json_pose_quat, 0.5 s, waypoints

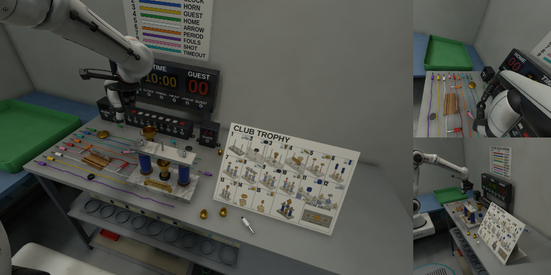R 586 211 227, -12 12 -99, 68 73 1, 8, tips 25 45 155, 26 85 157, 9 64 89, -14 61 80, -32 59 72. Base. Camera 92 -240 634, 77 16 -62, 26 -96 8
{"arm": {"position": [0.586, 0.211, 0.227], "rotation": [0.077, -0.363, -0.928, -0.034], "gripper": 0.008, "thumb": [0.025, 0.045, 0.155], "index": [0.026, 0.085, 0.157], "middle": [0.009, 0.064, 0.089], "ring": [-0.014, 0.061, 0.080], "little": [-0.032, 0.059, 0.072]}, "base": [0.000, 0.000, 0.000]}

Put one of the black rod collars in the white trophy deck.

{"arm": {"position": [0.549, 0.105, 0.247], "rotation": [0.083, -0.409, -0.908, -0.035], "gripper": 0.000, "thumb": [0.026, 0.052, 0.153], "index": [0.026, 0.079, 0.154], "little": [-0.031, 0.059, 0.072]}}
